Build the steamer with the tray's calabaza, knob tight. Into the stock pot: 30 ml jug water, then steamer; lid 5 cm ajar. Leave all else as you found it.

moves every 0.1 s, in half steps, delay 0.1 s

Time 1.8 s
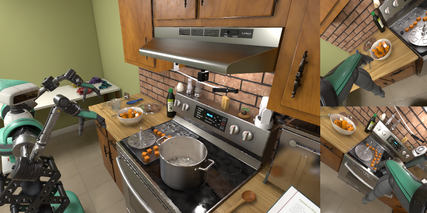C525 R406626454500600500577500564096t515488623i521606624m504606625r487607622l472604602e350643401 L370626561500600500424500436096t515512623i521394624m504394625r487393622l472396602e283605590

hold
B501498500
B502493499
B504486499
B507479498
B510472498
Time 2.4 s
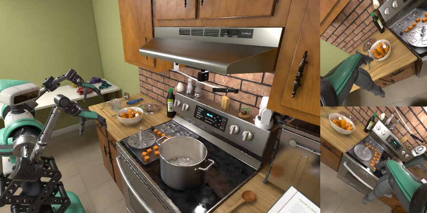C525 R410625451501600500577500564096t515488623i521606624m504606625r487607622l472604602e355643398 L374626558500600500423500436096t515512623i521394624m504394625r487393622l472396602e288605588

B512465497
B514459497
B516453496
B517448496
B519443495
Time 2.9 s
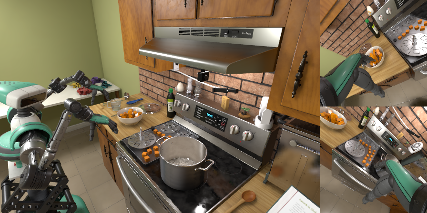C525 R430625437500600500578500563096t515488623i521606624m504606625r487607622l472604602e373643385 L395626544500600500423500437096t515512623i521394624m504394625r487393622l472396602e309605575

L503500497 B520439495
B522435495
B522432495
B523430494
B524428494
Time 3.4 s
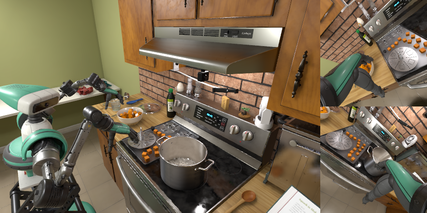C525 R459626415500600500579500561096t515488623i521606624m504606625r487607622l472604602e401643364 L426626523500600500421500438096t515512623i521394624m504394625r487393622l472396602e341605555

B524427494
B524427494
B524429494
B524430495
B522433495
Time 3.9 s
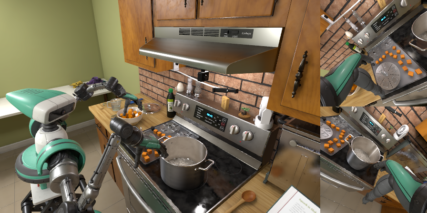C525 R490626390500600500580500560096t515488623i521606624m504606625r487607622l472604602e431643340 L460626498500600500420500440096t515512623i521394624m504394625r487393622l472396602e375605533

B521435495
B520439495
B519443495
B517449496
B515454496
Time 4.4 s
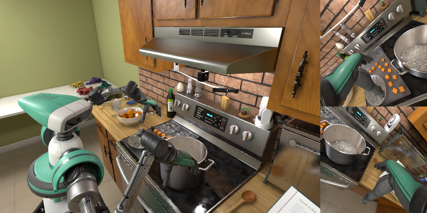C525 R516626368500600500581500558096t515488623i521606624m504606625r487607622l472604602e456643320 L487626477500600500419500441096t515512623i521394624m504394625r487393622l472396602e403605514

B514460497
R495496502 B512466497
B509472498
B506479498
B504487499
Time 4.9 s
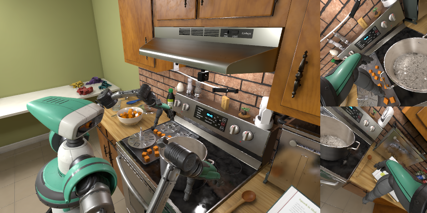C525 R530626357500600500582500557096t515488623i521606624m504606625r487607622l472604602e469643309 L502626466500600500419500442096t515512623i521394624m504394625r487393622l472396602e418605503

hold
hold
hold
hold
hold
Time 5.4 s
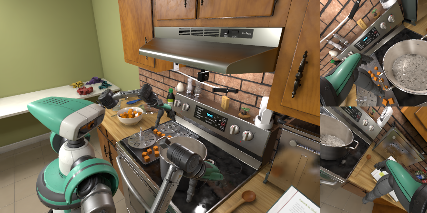C525 R530626357500600500582500557096t515488623i521606624m504606625r487607622l472604602e470643308 L502626466500600500419500442096t515512623i521394624m504394625r487393622l472396602e419605502

hold
hold
hold
hold
Lr500501500
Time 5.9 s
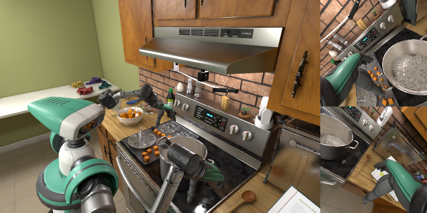C525 R530626356500600500582500557096t515488623i521606624m504606625r487607622l472604602e470643308 L503626466500600500418500442096t515512623i521394624m504394625r487393622l472396602e419605502

Li501500500m501500500r500518501l500505503
Li502500500r501548490l503533506
Li502500500m502500500r502562461l507560489
Lr502542450l507556459
Lr501515460l502527455
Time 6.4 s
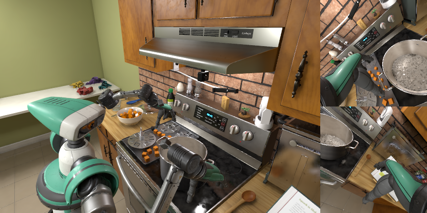C525 R530626356500600500582500557096t515488623i521606624m504606625r487607622l472604602e470643308 L503626466500600500419500442096t515512623i523394624m506394625r489459585l478457590e419605502

Ll501504474
hold
L499500503t500498501i500505501m500502500r501500497l501500496
L491500515t500493501i500511501m500508500
L483500534497500499500t500489501i501514501m500512500
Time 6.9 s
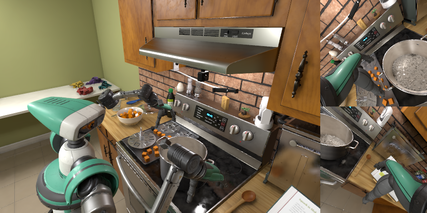C525 R530626356500600500582500557096t515488623i521606624m504606625r487607622l472604602e470643308 L502626466500600500418500442096t515509624i523401625m506397625r490460566l479461561e418606503

L468498565494500496500t500488501i501512500m500512500
L455502590493500494500t500488500i500511500m500512500
L449516600493500494500t500488500i500511500m500512500e427530577
L451536595494500496500t500488500i500511500m500512500e425538571
L461564575492502497500t500488500i500511500m500512500e431548562
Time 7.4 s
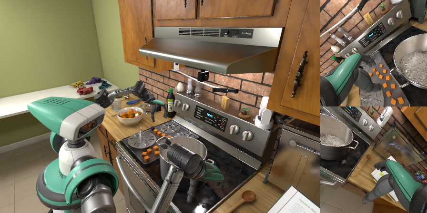C525 R530626356500600500582500557096t515488623i521606624m504606625r487607622l472604602e470643308 L492630487505600495418501442056t515490625i524420626m506417625r491460566l479461560e403612521

L472590554492502497500t500490500i500505500m500510500
L482606539492500497500t500497500i500504500m500505500
L488612527493500494500t500497500m500503500
L490614518493500494500t500499500
L492614510493500494500t500491499i499505499m500505499r499500498l500499498e463550521
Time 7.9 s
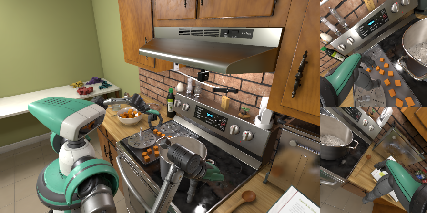C525 R530626356500600500582500557096t515488623i521606624m504606625r487607622l472604602e470643308 L487656497509599488418500443039t515481625i524428626m506427625r491460566l479461560e390628531

L494614507491500495500t500499500i500501500m500501500r499500500l500500499
L496610506493500494500t499500500i500499500m500499500
L497592503495500498500t500502500r500500501
L500562500
L500530500499500498500
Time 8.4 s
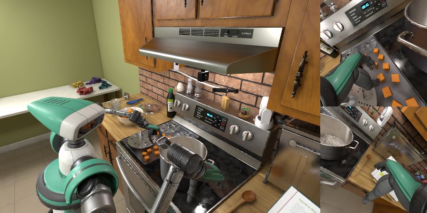C525 R530626356500600500582500557096t515488623i521606624m504606625r487607622l472604602e470643308 L486681498511598483418499443036t515479624i524428625m506428625r490460566l479461559e385639534

L500510500
hold
hold
hold
L501512497500492500500
L499526494498484501500
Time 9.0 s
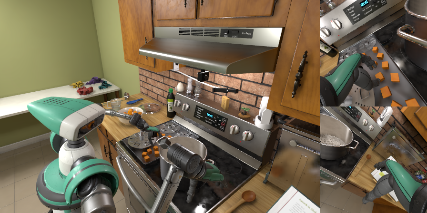C525 R530626356500600500582500557096t515488623i521606624m504606625r487607622l472604602e470643308 L487683498512598483418500443036t515479624i524428625m506427625r490460566l479461559e385640534

L499538494499484503500e513506499
L499538498501490502500
L500524500
L499508498500498500500
hold
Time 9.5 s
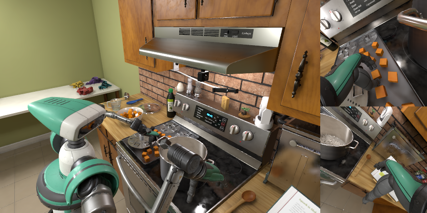C525 R530626356500600500582500557096t515488623i521606624m504606625r487607622l472604602e470643308 L487691497513598484424499435036t515479624i524428625m506427625r490460566l479461559e388642533

hold
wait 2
L500502500t500495500i500505500m500505500
L500504500
Li500505500m500505500
Lt500496500i500504500m500505500
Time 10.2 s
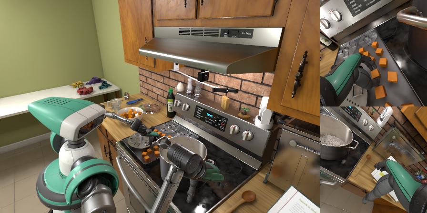C525 R530626356500600500582500557096t515488623i521606624m504606625r487607622l472604602e470643308 L487691497513598484424500435028t515475624i524432625m506432625r490460566l479461559e388642533

Li500503500
L498498501t500497499m500502499
L498484501t501485496i499507498m500506497r500500498l500499498
L499468503500502500500t502476492i498512496m500510496r500500497l501500497
L496452520500516500500m500510496r500500497l501499497
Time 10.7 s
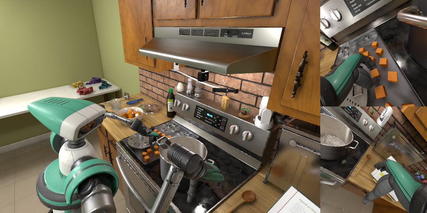C525 R530626356500600500582500557096t515488623i521606624m504606625r487607622l472604602e470643308 L486689497513598484424499435022t515472624i524435625m506435625r490460565l479461558e387641533

L489448540500530500500i499513496m499511496r500500497l501499497
L481464565499544498500t502479493i499512496r500500497
L475486581500552500500t502481494i499511497m499510497r500500497l500500498
L475498590500554500500t501482495i498510497m500509497r500499497l500500498e436504505
L477500585499552498500t501484495i498509497m500508497l500500498
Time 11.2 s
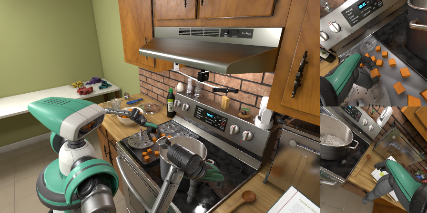C525 R530626356500600500582500557096t515488623i521606624m504606625r487607622l472604602e470643308 L482681511507598481407499463021t515471624i524436625m506436625r490460560l479460554e373641535

L481498565499540498500t501486496i499508498m500507498r500499497l500499498
L487500543500528500500t501487497i499507498m500506498
L495500522500514500500t501488497r500499498l500499499
L499500507m500505498l500499499
Lt501489497i499506498r500499499
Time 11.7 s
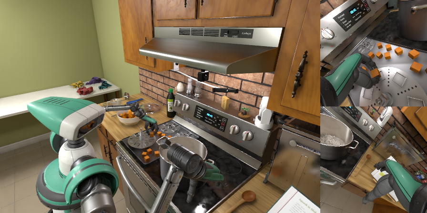C525 R530626356500600500582500557096t515488623i521606624m504606625r487607622l472604602e470643308 L479681524502598479401500489022t515472624i523436625m506435625r490458557l478459552e369642535

Lr499499499
hold
Lt501488497
Lt501486496i500507498m499506497
L497508497
L494516492i499507498
L495522494t501485496i499508498m500507498
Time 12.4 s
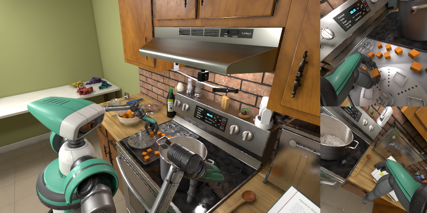C525 R530626356500600500582500557096t515488623i521606624m504606625r487607622l472604602e470643308 L478682523502598479401500489021t515472624i524436625m506435625r489457556l478458551e369642535

L498520496t502484496
hold
hold
L498500501t501486496
Lt501488497i499507498m500506498
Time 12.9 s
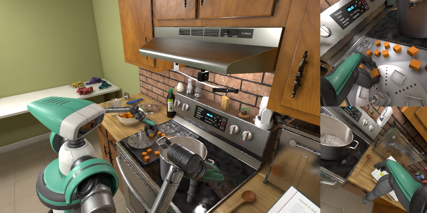C525 R530626356500600500582500557096t515488623i521606624m504606625r487607622l472604602e470643308 L478685522502598479401500489021t516471624i524435625m506435625r489457556l478458551e368643535

Lt501491498i499505499m500504499
L500502500t500497499i500502499m500502499
L500504500t500501500i500499500m500499500
hold
L500500500t500501500i500498500m500497501
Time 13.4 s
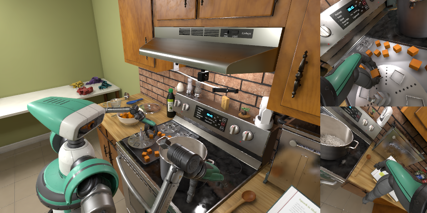C525 R530626356500600500582500557096t515488623i521606624m504606625r487607622l472604602e470643308 L478685522503598479401500489024t516474624i524435625m506435625r489457556l478458551e368643535

L500490500t500501500i500497500m500496501
L503474503503498501500t500505500i500494500m500492501r500501501l500501501
L514456516507486501500r500501502l500500503
L525450531511474504500m500497500r500500505l500501504
L542466549516462506500r500501504l501503504e548474498
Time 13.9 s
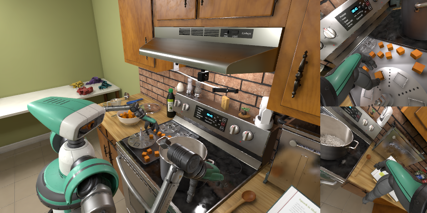C525 R530626356500600500582500557096t515488623i521606624m504606625r487607622l472604602e470643308 L480678526503599483402499480036t515479624i524428625m506427626r490458558l478459554e371641535

L553488564519456507500r500501507l501502505e559476495
L556510567520454506500e567482492
L548524557520458506500
L529534535515472504500r500500502l501500502
L510532513
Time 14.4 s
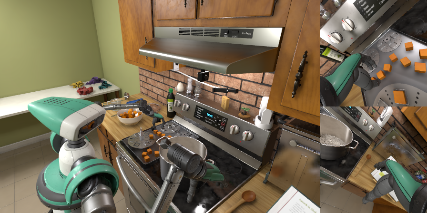C525 R531626356500600500582500557096t515488623i521606624m504606625r487607622l472604602e470643308 L492680541500600499415499447037t515479624i524428625m506427626r490459565l478461559e386637534

L499522503503496501500
L497510499
hold
hold
hold
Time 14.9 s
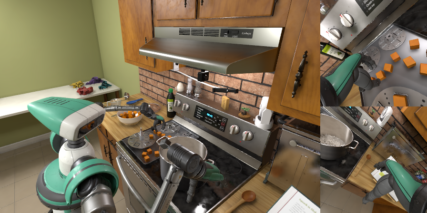C525 R530626356500600500582500557096t515488623i521606624m504606625r487607622l472604602e470643308 L492683541500600500416500446037t515479624i524428625m506427626r490459566l479461560e386638534

hold
L497512499
L497526497
L498534496499498498500
L499532498
L499520498
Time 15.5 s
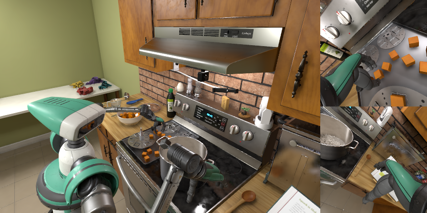C525 R530626356500600500582500557096t515488623i521606624m504606625r487607622l472604602e470643308 L492689540500600500416500445037t515479624i524428625m506427626r490459566l479461560e385640534

L499508498
hold
hold
L500502500t500497500i499503500m500503500
L500504500t500495500i499505500m500506500
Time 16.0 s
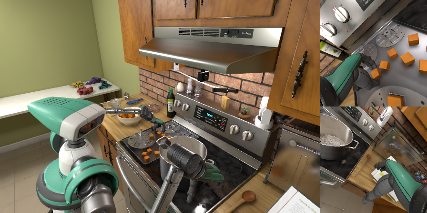C525 R530626356500600500582500557096t515488623i521606624m504606625r487607622l472604602e470643308 L492691540501600500416500445035t515479624i524429625m506428626r490459566l479461560e385641534

Lt500495500i500505500
Lt499495500i500505500m500506500
Lt499496500
L500496500t500494498i500503499m500504498l500500499
L498482501t502483495i499507498m499508496r500500497l500500498
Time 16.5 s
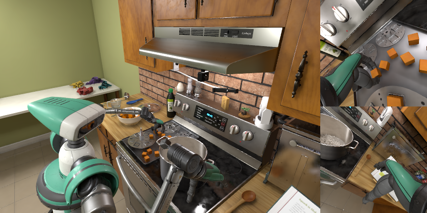C525 R530626356500600500582500557096t515488623i521606624m504606625r487607622l472604602e470643308 L492691540501600500416500445023t515473625i524435625m507435626r490459566l479461560e385641534

L496464500t503476492i498511497m499511495l501500497
L479442496t502479493i498510497m499510496r500500497e479472503
L457432493500498500500i499511496m500511496r500500497l501499497e465470505
L425448490501496502500t502481494i499511497m500510496
L401478485501496502500t501482494i499510497r500500497l500500498
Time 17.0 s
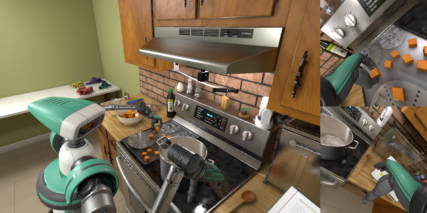C525 R530626356500600500582500557096t515488623i521606624m504606625r487607622l472604602e470643308 L483679539501600500417500444021t515471624i524436625m506436625r490459561l479460555e378636535

L389496487500496500500t501483495i499509498m500509497r500499497l500500498
L388500485498496501500t501484495m500508497l500500498
L390502484499496503500t501485496i499508498r500499497l500499498
L399502484499496503500t501486497i499507498m499507498l500499498
L429514488t501488497r500499498
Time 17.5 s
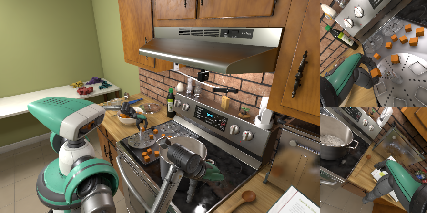C525 R530626356500600500582500557096t515488623i521606624m504606625r487607622l472604602e470643308 L458678535501600501419501441021t515472624i524436625m507436625r490458558l478460553e356638534

L464524494i499506498m499506498l500499499
L488522499t501489497i499505498m500505498r500499499
Lt501490497
Lt500491498i500504499
Lt501489497i500505499
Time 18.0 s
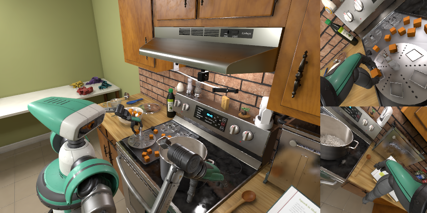C525 R530626356500600500582500557096t515488623i521606624m504606625r487607622l472604602e470643308 L451682534500600500419500441022t515472624i524435625m506436625r490457556l478458551e346640532

Lt501486496i499507498m500506497
hold
Lm499507497
L498506501t501484496i499508498m499508498
L496514502
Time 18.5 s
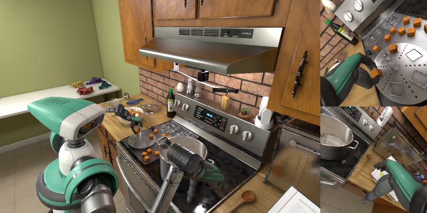C525 R530626356500600500582500557096t515488623i521606624m504606625r487607622l472604602e470643308 L451682534500600500419500441021t515472624i523436625m506436625r490457556l478458551e346640532

L496518500t501483495
L497514499t501484496
L500508500t501486496i499507498m500507497
Lt501488497
Lt501489497i499506499m500506498
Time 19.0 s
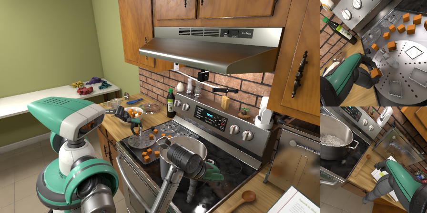C525 R530626356500600500582500557096t515488623i521606624m504606625r487607622l472604602e470643308 L451685534500600500419500441021t515472624i524436625m506436625r490457556l478458551e346641531

Lt500490497m500505498
Lt500492498i500504499m500504499
L500502500t500497499i500501499m500501499
L500504500t501500500i500499500m500499500
Lt500501500i500498500m500499500
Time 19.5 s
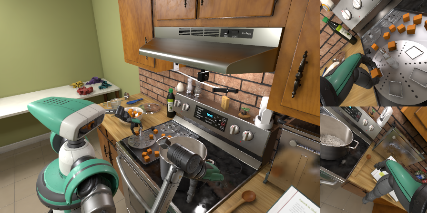C525 R530626356500600500582500557096t515488623i521606624m504606625r487607622l472604602e470643308 L451686534500600500419500441024t515473624i524435625m507435625r490457556l478458551e346641531

L500498500t500502500i500498500m500498500
L500484500t500502500i500498500m500498500
L503470501t500505500i500495500m500494500r500501501l500501501
L522456510500494500500i500495500r500501504l500500503
L546454519500488500500l500501503e553482516
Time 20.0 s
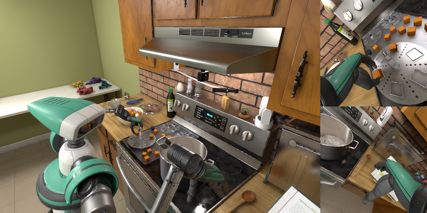C525 R530626356500600500582500557096t515488623i521606624m504606625r487607622l472604602e470643308 L452680535500600500420500440034t515478624i524429625m507429626r490458558l478459552e348640532

L572468529500482500500t500501500r500501507l501503504e581480518
L591488536500480500500r500501505l501502504e597480515
L599500539500480500500r500501505l501501503
L597502540502480499500r500500502
L589514537502480499500l500500502
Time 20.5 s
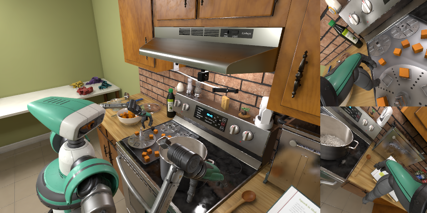C525 R530626356500600500582500557096t515488623i521606624m504606625r487607622l472604602e470643308 L474676544499600499431499427036t515479624i524428625m507428626r490460565l479461558e372636535

L578524533502480499500
L548534520
L519534507501494497500
L501522502
hold
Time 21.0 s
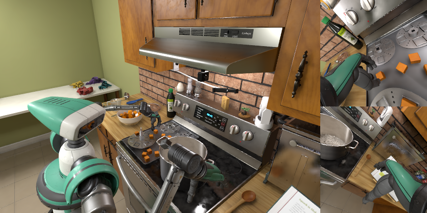C525 R530626356500600500582500557096t515488623i521606624m504606625r487607622l472604602e470643308 L485683548500600499439500421036t515479624i524428625m507428626r490460566l478461559e384638534

L498500501
hold
hold
L497514499501498502500
L496528500501496502500e500502500
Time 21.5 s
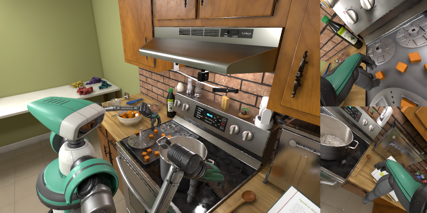C525 R530626356500600500582500557096t515488623i521606624m504606625r487607622l472604602e470643308 L485684548500600500439500421036t515479624i524428625m507428626r490460566l478461559e384638534

L496536500
L497532499
L497520499
L500508500
L500500500
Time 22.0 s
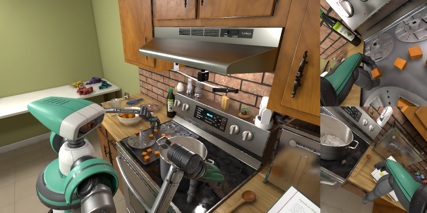C525 R530626356500600500582500557096t515488623i521606624m504606625r487607622l472604602e470643308 L484691548500600500440500420036t515479624i524428625m507428626r490460566l478461559e384640534

hold
Lt500497500i500503500m500504500
L500502500t500495500i500505500m500506500
L500504500i500505500m500506500
Lt500496500i500505500m500505500
Lt500496500i500504500
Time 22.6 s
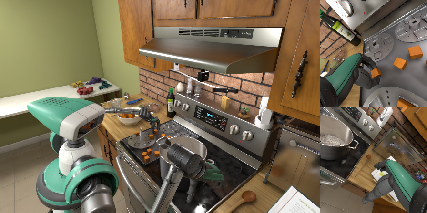C525 R530626356500600500582500557096t515488623i521606624m504606625r487607622l472604602e470643308 L484691548500600500440500420025t515474624i524434625m507434626r490460566l478461559e384640534

Lt500496500
L500496500t501490498i499504499m499506498r500500499l501499499
L500484500t502481494i498509497m499510495r500500497l501499498
L497468497500498500500t501480493i499510496m499511495l501500497
L481454487500490500500t501485495i499508497m500508496r500500497l500500497
L460450474500482500500t500486496i499507498m500507497r500500497
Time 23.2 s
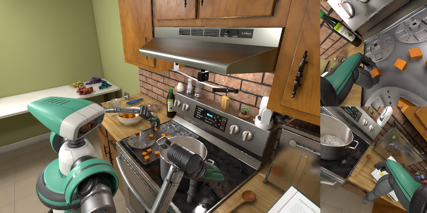C525 R530626356500600500582500557096t515488623i521606624m504606625r487607622l472604602e470643308 L484688548500600500440500420021t516472624i523436625m506436625r490460563l479461557e384639534

L439466457500476500500t501485496r500500497l500500498
L427486450500474500500t501483495i499508498m500508497r500500497l501499498e462488504
L439498457500478500500l501499498
L458500471498484501500r500499497l500499498
L480500485i499507498m499508497l500500498
